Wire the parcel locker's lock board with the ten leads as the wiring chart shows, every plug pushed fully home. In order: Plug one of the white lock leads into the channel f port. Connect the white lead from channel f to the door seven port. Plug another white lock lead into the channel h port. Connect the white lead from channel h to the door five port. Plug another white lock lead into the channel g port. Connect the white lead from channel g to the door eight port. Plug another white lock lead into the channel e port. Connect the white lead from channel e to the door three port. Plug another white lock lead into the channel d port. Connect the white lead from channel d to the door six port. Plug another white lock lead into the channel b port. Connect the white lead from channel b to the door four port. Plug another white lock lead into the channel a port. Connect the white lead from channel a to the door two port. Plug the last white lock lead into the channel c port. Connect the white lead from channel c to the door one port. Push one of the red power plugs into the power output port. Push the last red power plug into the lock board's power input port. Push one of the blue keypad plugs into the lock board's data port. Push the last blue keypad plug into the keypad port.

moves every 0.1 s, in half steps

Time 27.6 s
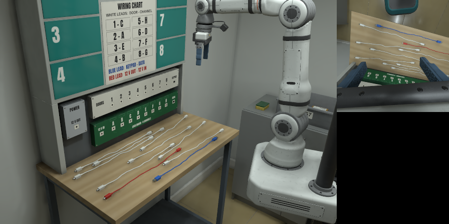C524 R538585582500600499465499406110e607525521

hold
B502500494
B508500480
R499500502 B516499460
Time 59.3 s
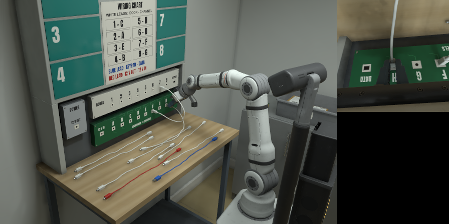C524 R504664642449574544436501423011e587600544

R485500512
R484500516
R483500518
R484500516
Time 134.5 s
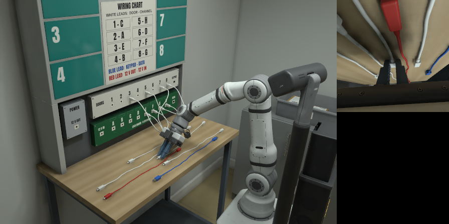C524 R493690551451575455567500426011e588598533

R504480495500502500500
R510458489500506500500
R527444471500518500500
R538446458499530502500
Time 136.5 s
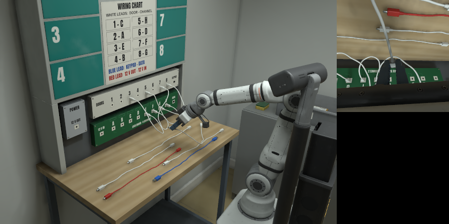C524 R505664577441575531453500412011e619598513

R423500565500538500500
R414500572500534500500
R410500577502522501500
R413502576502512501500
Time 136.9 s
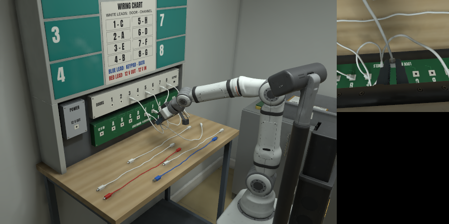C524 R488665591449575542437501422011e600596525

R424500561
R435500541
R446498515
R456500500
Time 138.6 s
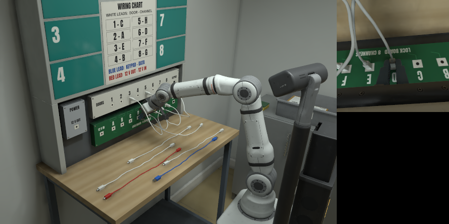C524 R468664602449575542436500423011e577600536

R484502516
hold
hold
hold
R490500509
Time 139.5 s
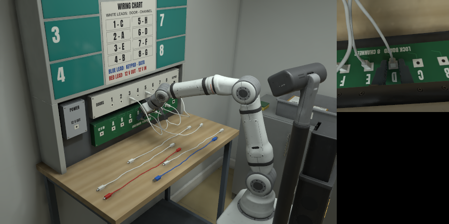C524 R467664603449575542436499423028e577600536

R503494497
R512478489
R524456481
R536428468
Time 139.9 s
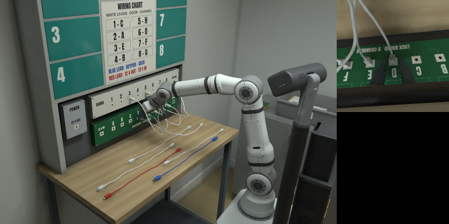C524 R469660601448574542436499423028e580599535

R545412460500502500500
R553404457
R558404454
R558406452501504498500
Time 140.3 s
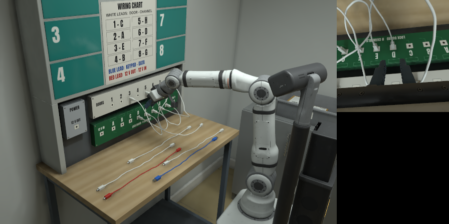C524 R479642592449574543435499424028e593597528

R560406448
R564412448500506500500
R571420446498510499500
R578432440498514499500
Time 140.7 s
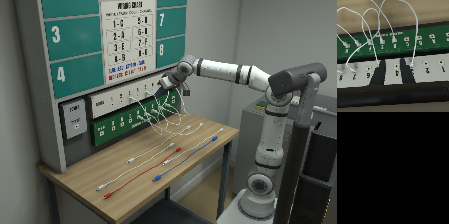C524 R491626583450574545433500426028e606596522

R583452437500518500500
R588492441500526500500
R584534451500534500500
R572576469498538499500
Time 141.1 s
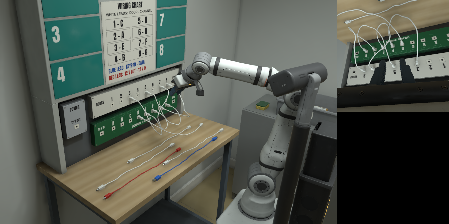C524 R510621570459574553420499439028e621598519

R558600490498538499500
R547604518499540497500
R540594543501542498500
R541572573500542500500
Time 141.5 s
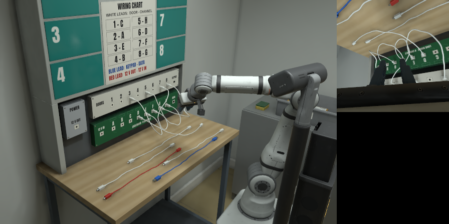C524 R520641573476574562407500464028e625599519

R546552594498538499500
R558532604498536499500
R567522601501534498500
R578518594501532498500
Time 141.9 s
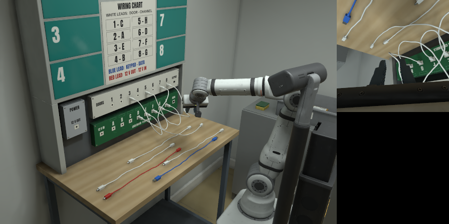C524 R531649593492575566401499489028e619598515

R584522590500528500500
R587534580500524500500
R584550571503518499500
R576568562503512499500
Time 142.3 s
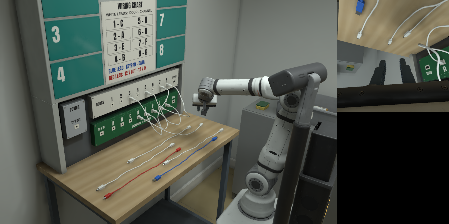C524 R546655607503575566400499505028e616598512

R567582559
R548586563
R527582570
R491570575500506500500
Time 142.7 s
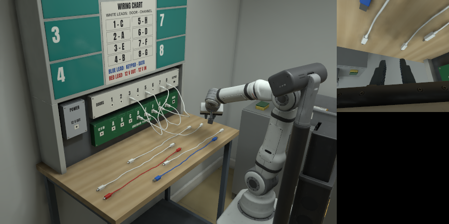C524 R558673622505575566400499509028e608597515

R462554574500514500500
R448538559500518500500
R457526538500516500500
R477512518502510501500
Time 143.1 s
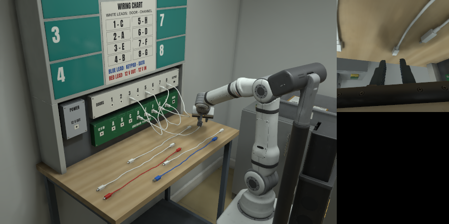C524 R550682633513575565402500520028e595597531

hold
hold
R501498498500500500500
hold
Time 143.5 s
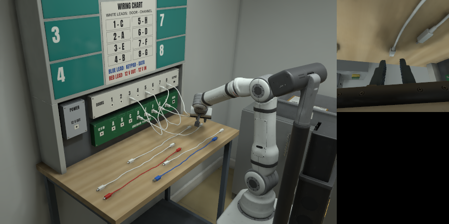C524 R549682634514574565402499521028e594597533

hold
R502516507
R502534511501502498500
R502540511
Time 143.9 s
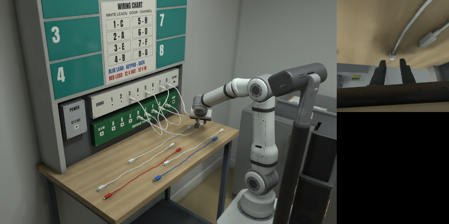C524 R549686636515574565403500522028e593597535

R501532504
R502516501
hold
hold
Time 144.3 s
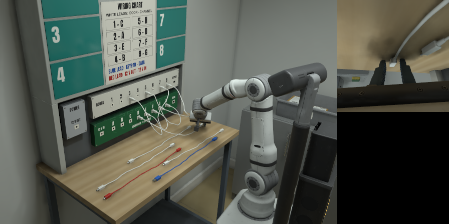C524 R549689636515574565403500522028e591598537

R500500500500500500472
hold
hold
hold
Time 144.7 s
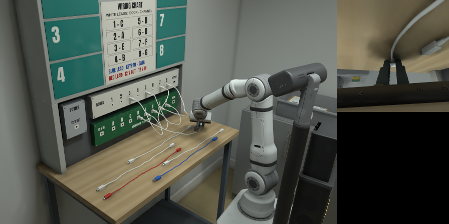C524 R549689636515574565403500522012e591598537

hold
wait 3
R503482499500496500500
R506468496500492500500
R515470486500482500500
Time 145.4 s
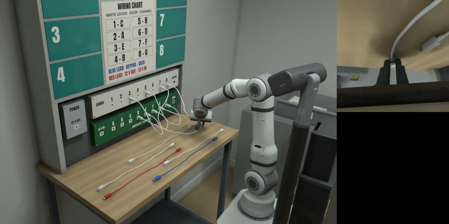C524 R550686636513574566402500520011e593597535

R523484476500470500500
R529482463500462500500
R526466450500460500500
R505442441500462500500
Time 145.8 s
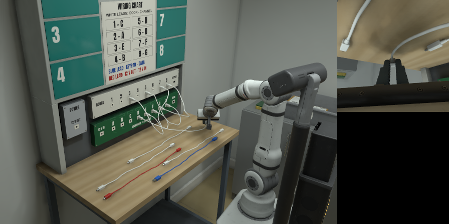C524 R555682629498574567400500496011e603596522

R482422435500464500500
R461412434498464499500
R450410435498466499500
R441412438498466499500
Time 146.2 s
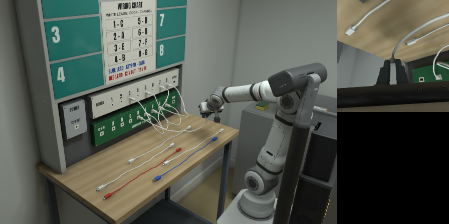C524 R549665616481574565404500472011e614599507

R436414440500468500500
R430416445500468500500
R423418448500468500500
R412426455497468501500
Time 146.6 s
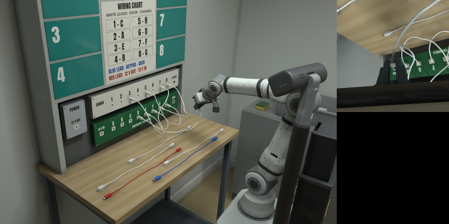C524 R538650605469574560411501454011e621600505

R403434467497468501500
R393448491498468499500
R389460515500470500500
R389476540499472502500
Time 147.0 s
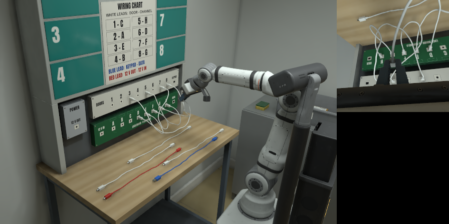C524 R516637601456575550425501434011e613597514

R398486558499476502500
R407496570500482500500
R415500568502488501500
R433502555
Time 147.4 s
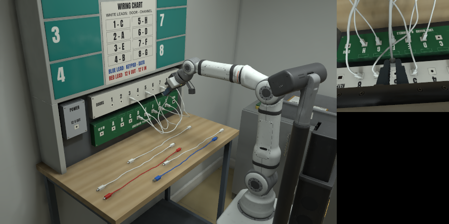C524 R496635613450575544435500424011e596597528

R453500539501498503500
R476500521
hold
hold
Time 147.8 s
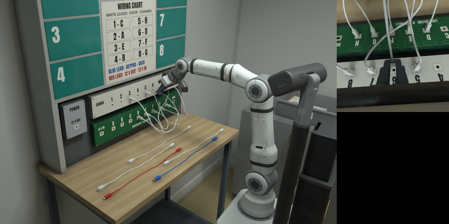C524 R490635619449574543436500423011e590598533

hold
R500500500
hold
R494496504
R485492514
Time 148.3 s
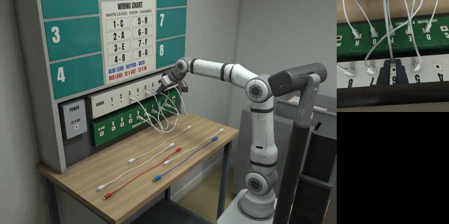C524 R490635619449574543436500424011e590598534

R478492520502498501500
R481496519
R485500514
R485500514
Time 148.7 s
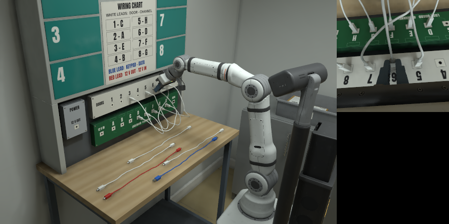C524 R486634622448574543436500423011e587598537

R482502517
R478502520
R479502518
hold
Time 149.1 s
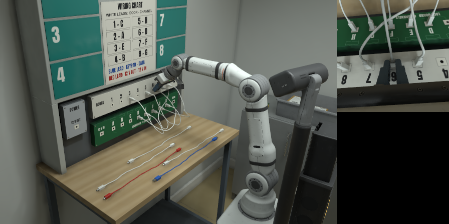C524 R485634622449575542436500423011e584599539

R482504517
hold
hold
R489502509
R494500504504502506517
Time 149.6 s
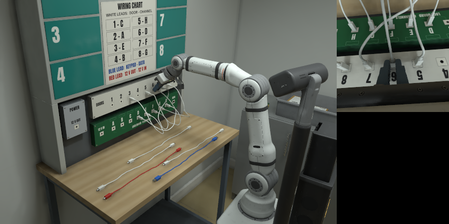C524 R485634622449575542436500423011e584599539

R495500502
hold
hold
hold
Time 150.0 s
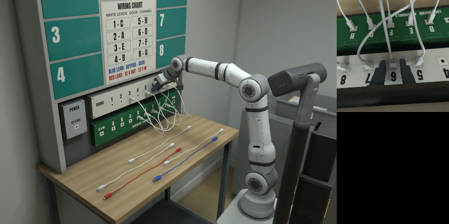C524 R484634623448574544436500423028e585599538

hold
R503496499
R511480491
R520462479500498500500
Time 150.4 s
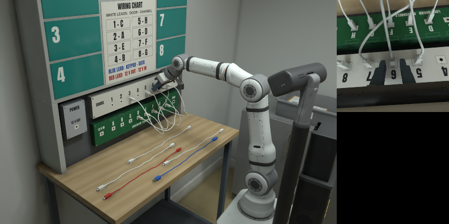C524 R486632622448573544436500423028e586599537

R523452451500496500500
R521458425498492499505
R515480401498488499500
R507504393500482500500
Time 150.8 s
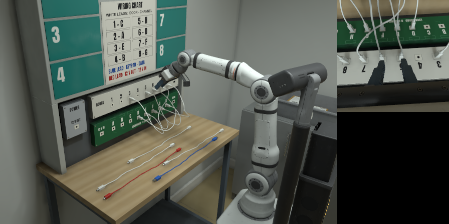C524 R490625606445573540441500419033e594597530

R498526387500478500500
R494534388498474499500
R493540390498472499500
R490544393499468497500
